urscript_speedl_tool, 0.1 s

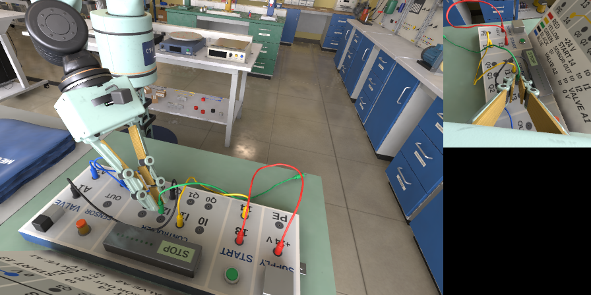R -114 385 317, 47 82 -34, -59 0 -81, 11. Camera 1279, 5 61 79, 100 -8 0

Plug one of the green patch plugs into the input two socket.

speedl(in_tool([-0.015, 0.005, 0.018, -0.05, 0.02, -0.04]), a=5)
rq_move(255)
